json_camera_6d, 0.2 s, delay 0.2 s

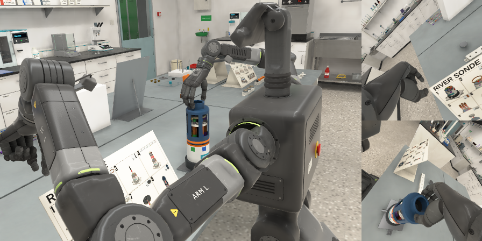R 67 -69 1182, 4 94 35, -70 27 -66, 48, tips 13 16 124, 21 80 125, 4 79 125, -13 74 121, -27 76 109. L -294 97 618, 4 94 34, 85 15 -50, 9, tips 15 -30 124, 15 -65 125, 6 -43 74, -10 -40 66, -22 -39 60. Base. Camera 626, -3 -94 -34
{"right": {"position": [0.067, -0.069, 1.182], "rotation": [0.717, 0.216, -0.662, -0.696, 0.275, -0.664], "gripper": 0.048, "thumb": [0.013, 0.016, 0.124], "index": [0.021, 0.080, 0.125], "middle": [0.004, 0.079, 0.125], "ring": [-0.013, 0.074, 0.121], "little": [-0.027, 0.076, 0.109]}, "left": {"position": [-0.294, 0.097, 0.618], "rotation": [0.521, -0.311, 0.795, 0.853, 0.149, -0.501], "gripper": 0.009, "thumb": [0.015, -0.030, 0.124], "index": [0.015, -0.065, 0.125], "middle": [0.006, -0.043, 0.074], "ring": [-0.010, -0.040, 0.066], "little": [-0.022, -0.039, 0.060]}, "base": [0.000, 0.000, 0.000]}

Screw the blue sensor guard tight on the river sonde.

{"right": {"position": [0.067, -0.068, 1.180], "rotation": [-0.023, 0.344, -0.939, -0.999, 0.027, 0.035], "gripper": 0.033, "thumb": [0.019, 0.045, 0.117], "index": [0.020, 0.062, 0.122], "middle": [0.004, 0.070, 0.124], "ring": [-0.013, 0.074, 0.121], "little": [-0.027, 0.075, 0.109]}, "left": {"position": [-0.293, 0.097, 0.617], "rotation": [0.521, -0.310, 0.795, 0.853, 0.149, -0.501], "gripper": 0.009, "thumb": [0.016, -0.030, 0.124], "index": [0.015, -0.065, 0.125], "middle": [0.006, -0.044, 0.074], "ring": [-0.010, -0.040, 0.066], "little": [-0.021, -0.039, 0.060]}, "base": [0.000, 0.000, 0.000]}
